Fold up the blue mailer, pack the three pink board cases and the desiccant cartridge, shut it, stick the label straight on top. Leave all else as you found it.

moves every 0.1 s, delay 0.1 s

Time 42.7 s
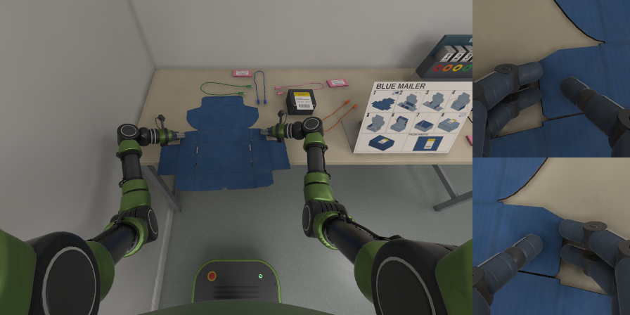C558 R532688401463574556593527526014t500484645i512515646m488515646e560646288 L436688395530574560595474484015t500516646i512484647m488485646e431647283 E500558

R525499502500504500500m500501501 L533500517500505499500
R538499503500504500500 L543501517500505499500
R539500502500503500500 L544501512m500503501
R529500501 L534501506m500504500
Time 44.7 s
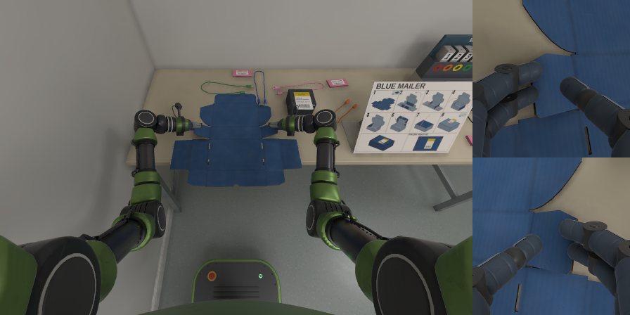C558 R542677402466574558594526521017t500484645i512515646m488520648e563646288 L454677401533574559594474480015t500516646i512484647m488484647e436646287 E500558

R519503503486500501500 L492488497496498500500m500505497
R520514506476500500500t500495500i500505500m500506501 L498489495494496501500t500506500i500494500m500491502
R517523507468500500500m500511503 L505491493492494502500m500487503
R512525507465500500500t500495500i500505500m500513503 L510494493492494502500t500505500i500495500m500487503
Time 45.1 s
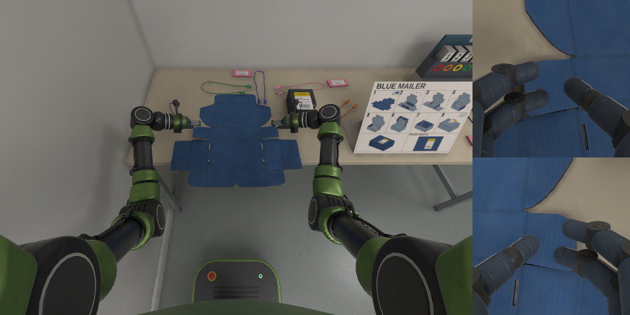C558 R547679403465582546594530518018t500480646i512519646m488511644e566640297 L452673400532577556595473483020t500521646i512480647m488488644e436646287 E500558

R506524505466500500500m500509502 L512496493492494502500t500505500i500495500m500489502
R499521502469500500500 L512497493492494502500t500501500i500499500m500496501
R496515499477500499500 L512497493492494502500t500506500i500494500m500493500
R496508498486500499500 L514497492492494502500t500501500i500499500m500499500
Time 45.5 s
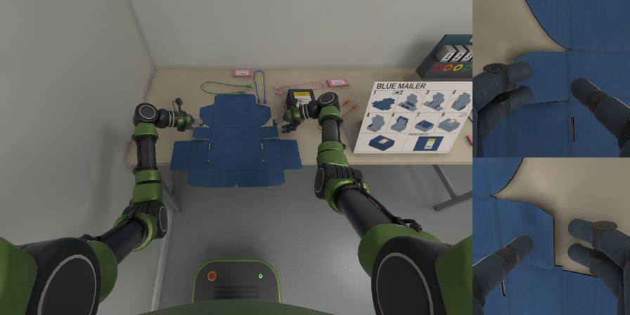C558 R549687404465592515594535506029t500476646i512523647m488522647e569624314 L455672398526582551596474492032t500525646i512476647m488476647e438646286 E500558

R498503497 L516497492492494502500t500508500i500492500m500492500
L518498491491493502500t500501500i500499500m500499500
L519498491491493502500t500509500i500491500m500491500
L519499491491493502500t500501500i500499500m500499500
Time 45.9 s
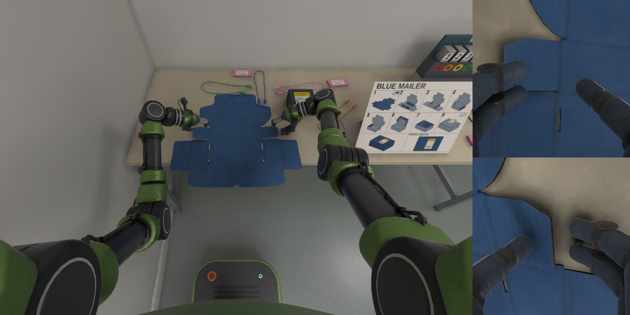C558 R548688403466594506594534503030t500476646i512523647m488522647e569620318 L460672396521587545597476500042t500530646i512471647m488471647e440647286 E500558

L520500491491494502500t500509500i500491500m500491500
L520500491491494503500t500501500i500499500m500498500
L521501491491494503500t500509500i500491500m500490500
L521501491491493502500t500501500i500499500m500498500
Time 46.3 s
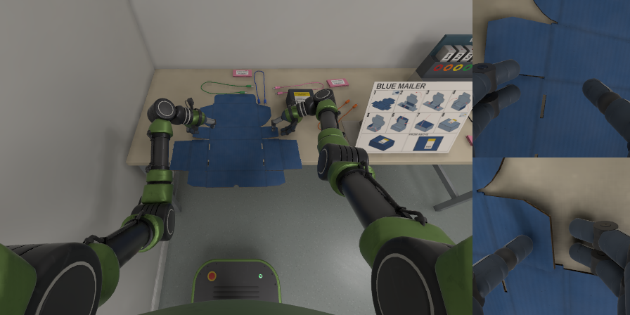C558 R548688403466594506594534503030t500476646i512523647m488522647e569620318 L466672393516591537597479509054t500536646i512465647m488465647e443646287 E500558

L522502491491493502500t500509500i500491500m500491500
L522502491491493502500t500501500i500498500m500498500
L522503491491493502500t500509500i500490500m500491500
L523504491491493502500t500502500i500498500m500498500
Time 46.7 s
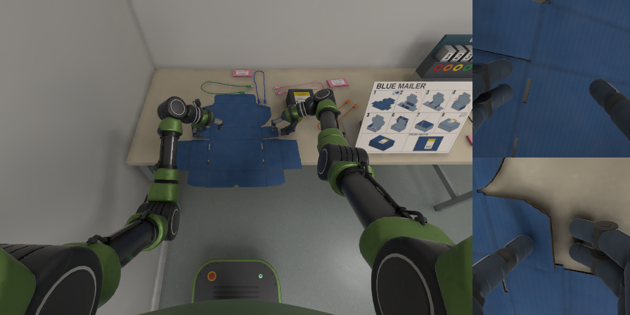C558 R548688403466594506594534503030t500476646i512523647m488522647e569620318 L473673390511595529597483518066t500542646i512459647m488459647e447646287 E500558

L524504490491494502500t500510500i500490500m500490500
L524505490491494502500t500502500i500497500m500497500
L524506490491494502500t500510499i500490499m500490499
L524507491491493502500t500503499i500496499m500497499
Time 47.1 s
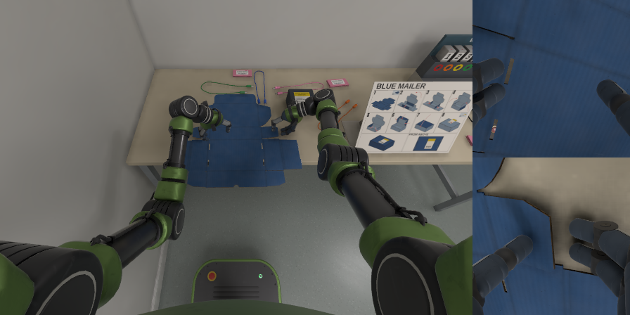C558 R548688403466594506594534503030t500476646i512523647m488522647e569620318 L480675387508598520596487526080t500549646i512452647m488452647e450645288 E500558

L525508491491493503500t500511500i500489500m500489500
L525509491491493503500t500502500i500498500m500498500
L526512490491493502500t500509500i500491500m500491500
L526514490491493502500t500503500i500497500m500497500
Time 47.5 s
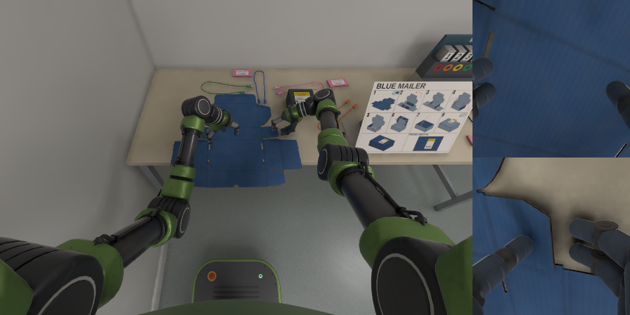C558 R548688403466594506594534503030t500476646i512523647m488522647e569620318 L488678385504599510594493534095t500557646i512445647m488445647e454644290 E500558

L525522490491494502500t500510500i500490500m500490500
L524530491492494502500
L518532492494496502500
L511528495496497501500
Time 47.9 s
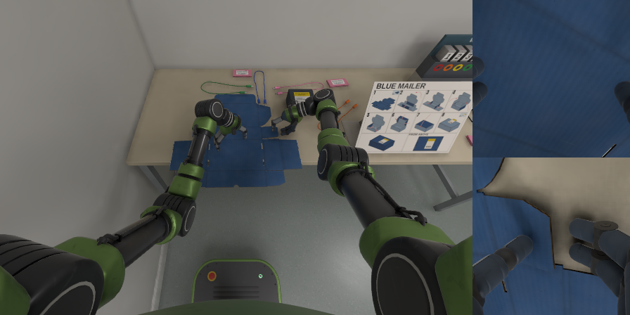C558 R548688403466594506594534503030t500476646i512523647m488522647e568620318 L496685382501600501591499541114t500566646i512435647m488435647e457643291 E500558

L505521497
L501517499
L500514498
L499514498t500501499
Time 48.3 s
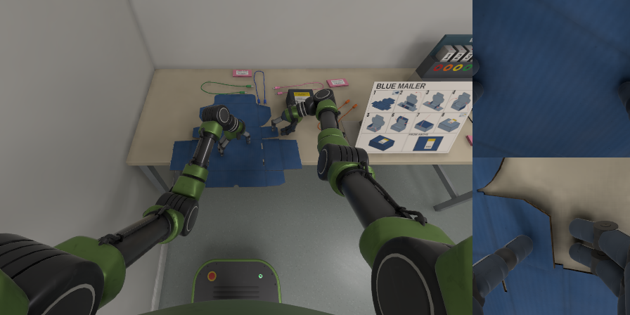C558 R548688404466594507594534503030t500476646i512523647m488522647e569620318 L498690382501600499590500543116t500566646i512433646m488434647e458643292 E500558

hold
L498514498499500500500
Li500503501
Lm500502501
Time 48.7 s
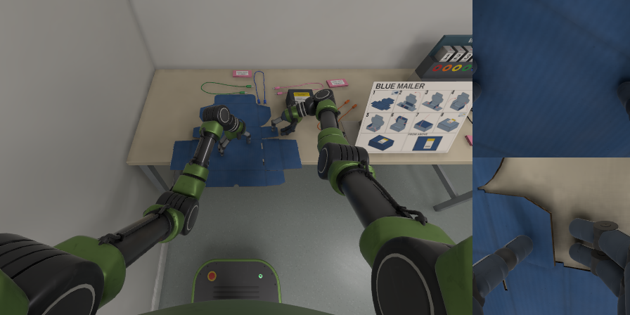C558 R548688404466594507594534503030t500476646i512523647m488522647e568619319 L498690383501600499590500543116t500566645i512432646m488432646e458642293 E500558

Lt500503500i500504501
Lm500503501
Li500505501
R499500501 Lt500503500
Li500505502
Lt500503500m500503502
R499500501 Li500506502
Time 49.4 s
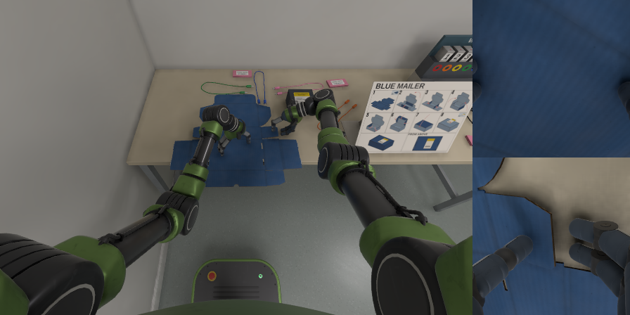C558 R548688404466594507594534503030t500476646i512523647m488522647e569619320 L498690383501600499590500543117t500567646i512432646m488433646e458642293 E500558

Lt500503499m500504502
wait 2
R494500500 Li500507502
R489500500500499500500
R484501500 Lm500505502
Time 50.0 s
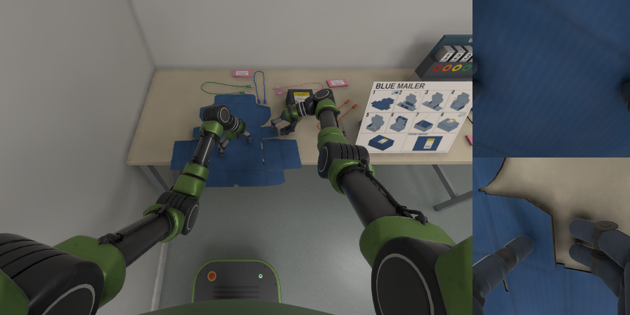C558 R547688404466594507594534503030t500476646i512523647m488522647e568619320 L498690383500600499590500543118t500568645i512433646m488433646e458642293 E500558

R482500500 Lt500501500
R479499501 Li500508502
R477496501
R477487501504499502500
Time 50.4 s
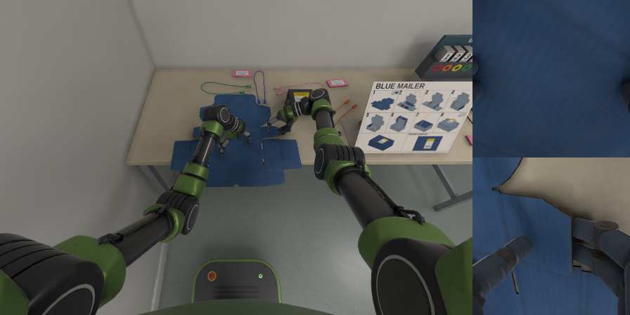C558 R542688404466594506594534504030t500476646i512523647m488522647e565620319 L498690383500600499590500543118t500568645i512433646m488433647e458642293 E500558

R479477499508499503500 Lm500505501
R478471497512499505500 Li500508502m500506501
R475471496513499505500i500499500 Lt500500501i500509502
R469476496512499506500i500498500 Lm500506502
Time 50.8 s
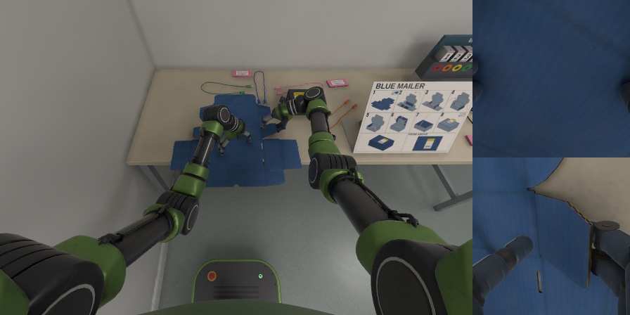C558 R535682404463592514593536508031t500476646i512524647m488523647e562629312 L498690383500600499590500543118t500568645i512433646m488433646e458642293 E500558

R465482497510499506500 Li500509503
R462491498506499506500 Lt500499500
R461499499503499506500i500497499m500500499
R462508499501498506500i500498499 Lt500499500
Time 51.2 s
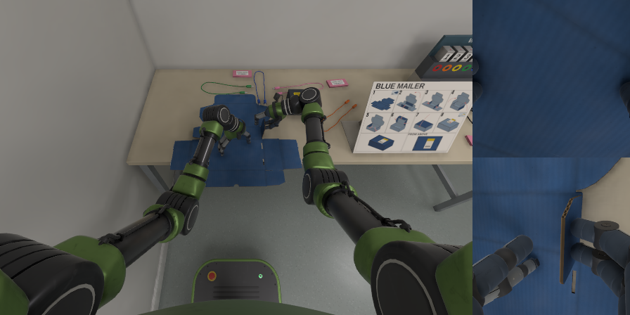C558 R525676404457588522590541512031t500476646i512523647m488524647e558633308 L498690383500600499590500543118t500568645i512433646m488433646e458642293 E500558

R464516500500498506500i500499500
R469524500500498505500i500501500m500498499 Li500510503
R474528500500499505500 Lt500498501m500507502
R483523500m500498500
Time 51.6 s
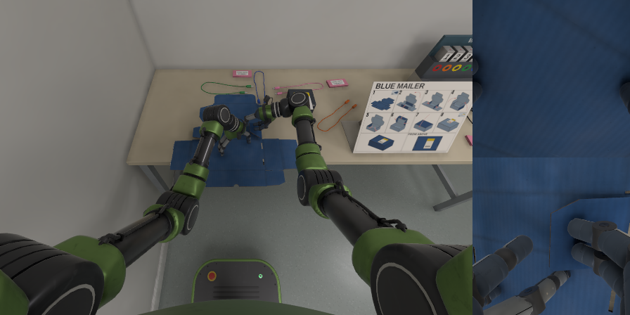C558 R515680404452585522588546514030t500476646i512522646m488524646e556633308 L498690383500600499590500543118t500568645i512433647m488433647e458642293 E500558

R492512500t500502500i500498500m500497500
R502494500501500499500t500507498i500495499m500497499
R510479500501501497500t500515495i500489497m500491498 Li500511502
R518466500502501496500t500523490i500482494m500484495
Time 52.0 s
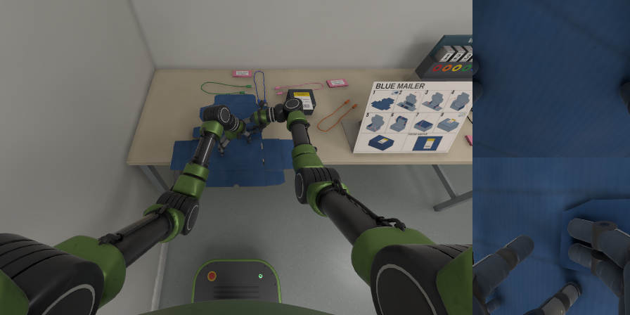C558 R511684403450584522587547515023t500480645i512520646m488520645e555633308 L498690383500600499590500543118t500568645i512433647m488433647e458642293 E500558

R523459500504502495500t500519492 Lt500497500
R528457500506502495500t500489505i500507503m500506503 Lt500497501m500507502
R530459496507502496500t500481508i500514505 Lt500496501
R528472479505505499500i500513504m500512504
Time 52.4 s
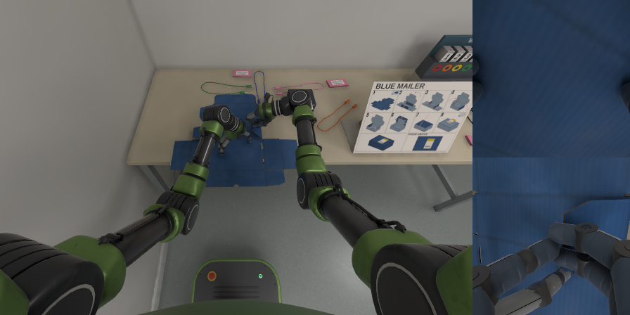C558 R519671404455585527589542515004t500491642i512511644m488512644e557636305 L498690383500600499590501543118t500568645i512433646m488433647e458642293 E500558

R524486460502507502500 Li500511503m500508502
R519498443500511505500 Li500512503
R515504435499513507500t500498500i500502500m500502500 Lt500496502
R511507432499515508500t500499500 Lt500495502
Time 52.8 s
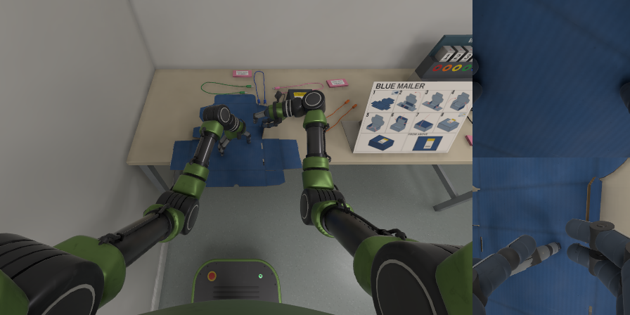C558 R526666392456584533590544509025t500478646i512521646m488521647e559647288 L498690383500600499590501543118t500568645i512433646m488433646e458642293 E500558

R507509431499516508500t500499500
R504512432498517509500i500501500
R500515432498518510500t500499500i500501500m500501500
R496517433498519511500 Li500513503
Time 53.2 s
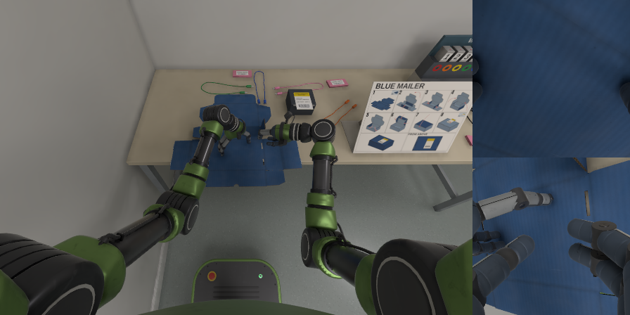C558 R529669371455580540586551493028t500477646i512522646m488522647e557656262 L498690383500600499590500543118t500568645i512433646m488433647e458642294 E500558

R492519433498520511500t500498500i500502500m500502500 Lt500494502
R488522435498521512500 Lm500509502
R484526437498522512500
R480531441498524513500t500499500m500501500
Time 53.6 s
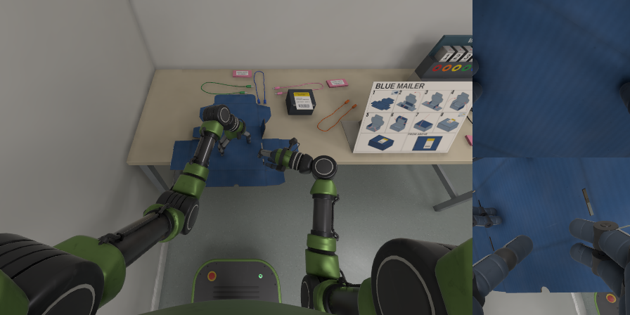C558 R526675351455575548575561475031t500475646i512524647m488524647e553656232 L498690383500600499590500543118t500568645i512433646m488433646e458642294 E500558

R477535446498525513500t500499500i500501500m500501500 Lt500493502
R478543459498524514500 Li500514503
R481549472497522513500
R489541485497516510500
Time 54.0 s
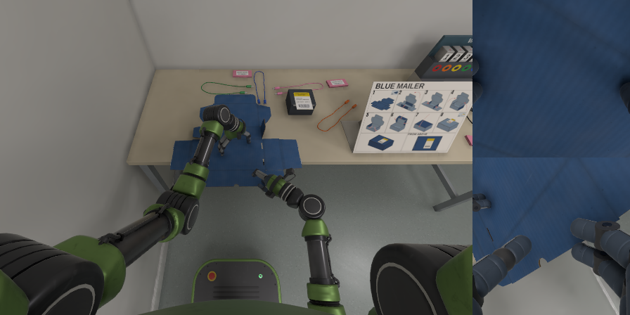C558 R519685336458570558557570457033t500474646i512525647m488525647e557650209 L498690383500600499590500543118t500568645i512433646m488434646e459642294 E500558

R495527493 Lt500492502m500509502
hold
hold
Lt500492502
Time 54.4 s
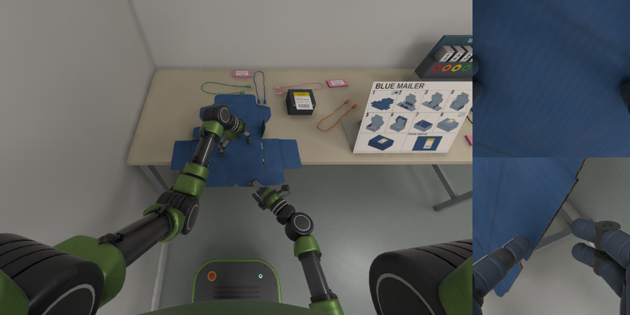C558 R517694333460569561547572449033t500474646i512525647m488525647e560649207 L498690383500600499590500543118t500568645i512433646m488434646e458642294 E500558

hold
Lt500491502m500510502
Li500515503
R500501502
Lt500491503
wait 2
Lt500490503
hold
Li500516503
hold
R500500505
R500498513 Lm500510503
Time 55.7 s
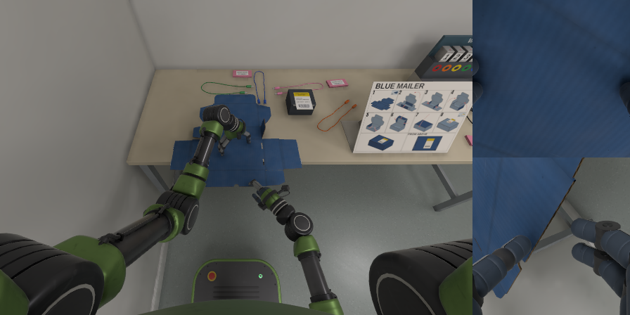C558 R517694333460569561547572449033t500474646i512525647m488525647e560649208 L498690383500600499590500543117t500568645i512433646m488434646e458642294 E500558

R500496521 Lt500489503
R499495526
R497490523501499498500 Li500516503
R493483515502498495500
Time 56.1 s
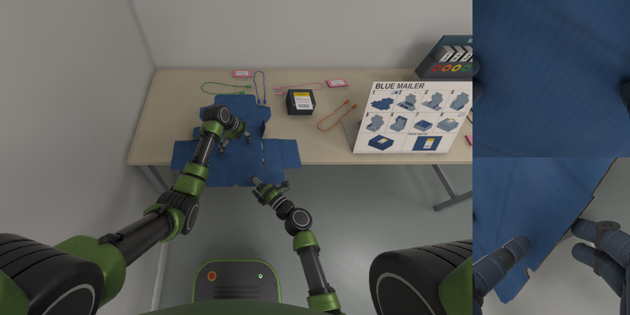C558 R517693338460569561547572449033t500474646i512525647m488525647e559651213 L498690383500600499590500543117t500567646i512434646m488433647e458642294 E500558

R489476508503496492500
R485472505504496489500
R482471507506495489500 Lt500489502m500511502
R480472509508495491500i500495499
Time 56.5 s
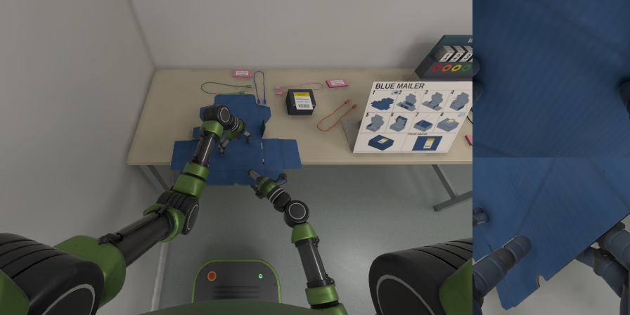C558 R514686341463570561555570453036t500474646i512531648m488525647e561652215 L498690383500600499590500543116t500567646i512434646m488433647e458642294 E500558

R479474512509495493500i500490499
R478475515509496496500i500486498
R478477519507497497500i500483497
R479480523504499499500i500481496
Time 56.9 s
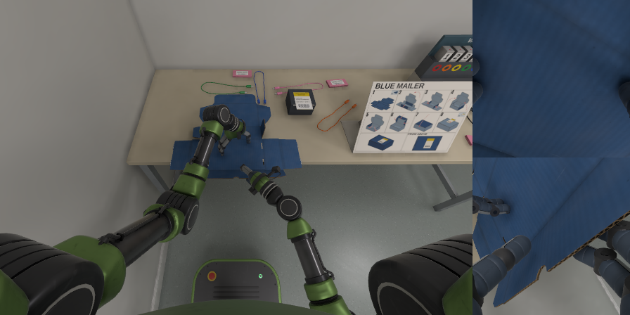C558 R509679344465568565561569461039t500474646i512536648m488525647e562653218 L498690383500600499590500543116t500567645i512434646m488434646e458642294 E500558

R481484527i500480496
R482488530500501500500i500482496 Lm500511503
R486492533i500484496 Lt500490503
R490498535500501499500i500487496
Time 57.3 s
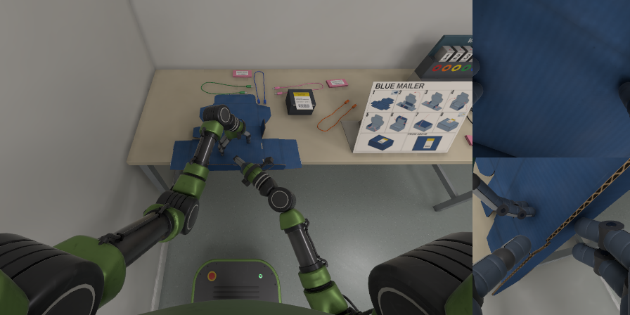C558 R503674352466566567562569463033t500474646i512524646m488525647e561655229 L498690383500600499590500543116t500567645i512434646m488434647e458642294 E500558

R494504535 Li500516504
R497509534499500499500i500494499
R499510529i500498500
R500509519i500504502 Li500515503
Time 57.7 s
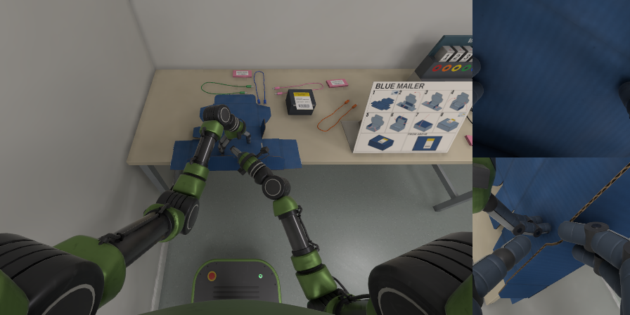C558 R501674362467566567562569463027t500474646i512512642m488525647e557657238 L498690383500600499590501543115t500567646i512435647m488435647e459642294 E500558

R500502500500500500500i500508503 Lm500510502
R500494475i500509503
R505494455501499501500i500510503
R514502443501498501500i500512504 L498514497i500514503
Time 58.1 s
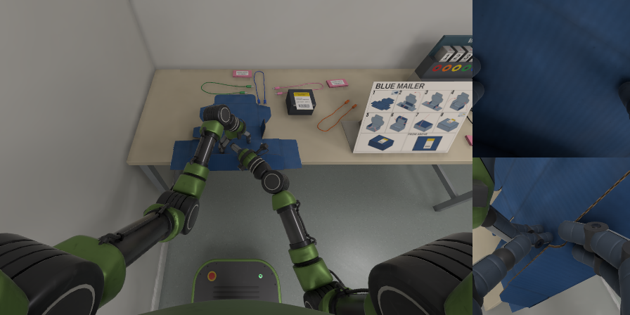C558 R501674361467567567563568463029t500474646i512515644m488525647e559656234 L498690383500600499590501543115t500567646i512435647m488435647e459642294 E500558

R525511451498500500500i500511503 Lm500509502
R534514471491503500500i500508502
R540515490484506499500t500501500i500504501m500499500
R544514503479508498500i500499500 Li500514502m500509501
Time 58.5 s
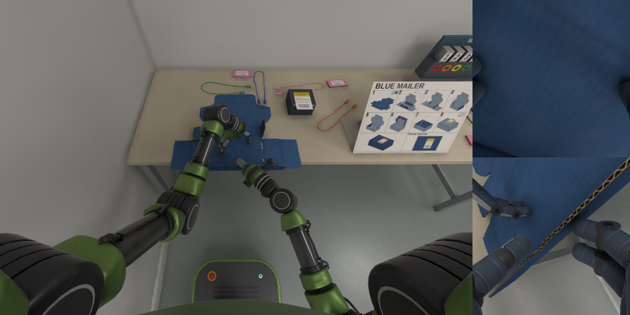C558 R508677347467569565562567460035t500474646i512527648m488525647e561654222 L498690383500600499590501543115t500567646i512435647m488435647e458642294 E500558

R546515508477509498500t500503499i500496498m500498499
R547515510476509497500t500508498i500491498m500494499 Lm500508501
R547515509476509497500t500503499i500496499m500498500 Li500513503
R547514510476509497500t500507498i500494499m500494499
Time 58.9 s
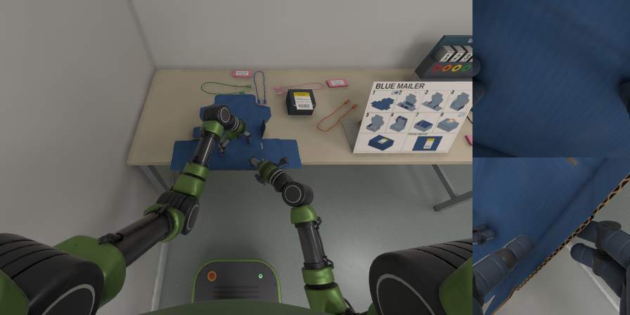C558 R522681349473583549559554440026t500479645i512523646m488522646e556655227 L498690383500600499590500543115t500567646i512435646m488435646e459642294 E500558

R547514510477509497500t500498501i500500501m500501500 Lm500507502
R547514510477510497500
R539512508480508498500m500502501 Lt500491502
R526508506
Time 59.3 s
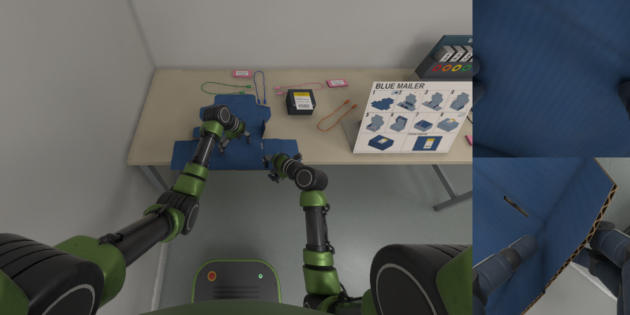C558 R537686351479593530554536424025t500479645i512521647m488521646e554657238 L498690383500600500590500543115t500566646i512434646m488435646e458642294 E500558

R513504503493503499500
Rt500499500 Lm500507502
Lt500492502
hold
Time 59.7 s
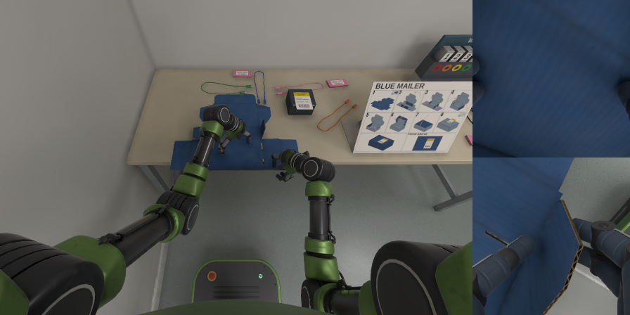C558 R542687352481596522551529419027t500478645i512522647m488522647e554657241 L498690383500600499590500543115t500566646i512434646m488435646e458642294 E500558

hold
Lm500506503
R499500502 Lt500493502
R499496511499500500500 Li500514503
R500492522498500499500 Lm500506502
R498490531496500499500
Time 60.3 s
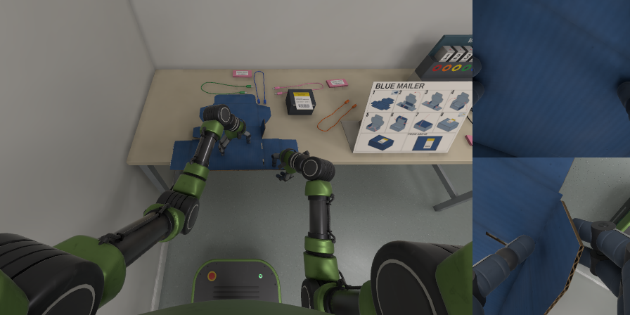C558 R542687353481596522551528419027t500477645i512522647m488522647e555657244 L498690383500600499590501543114t500566646i512436647m488435647e458642294 E500558

R495491535495500498500 Li500512502
R490493536495499498500i500499499 Lt500494502i500511502m500505501
R485494535495498498500
R480495532496497499500
